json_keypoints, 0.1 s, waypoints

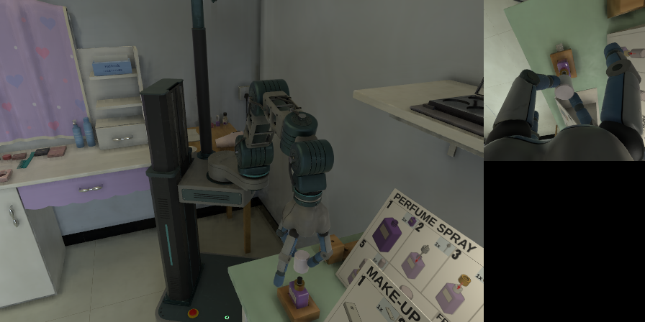R 349 -508 176, 0 0 -100, 85 -52 0, 29, tips 0 -24 156, 98 0 156, 0 25 156, -97 0 156. Base. Camera 306 -1122 731, -14 88 -45, 99 16 -1
{"arm": {"points": [348.9, -507.7, 295.6, 327.9, -494.9, 175.6, 369.9, -520.7, 175.6], "thumb": [0.0, -23.7, 155.9], "index": [97.8, 0.0, 155.5], "middle": [0.0, 24.5, 156.4], "ring": [-97.1, 0.0, 156.1]}, "base": [0.0, 0.0, 0.000]}

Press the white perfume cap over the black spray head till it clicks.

{"arm": {"points": [349.4, -507.7, 280.8, 334.7, -498.8, 160.8, 364.3, -517.0, 160.9], "thumb": [0.0, -6.6, 147.3], "index": [97.4, 0.0, 155.7], "middle": [0.0, -3.0, 141.4], "ring": [-97.0, 0.0, 156.2]}}
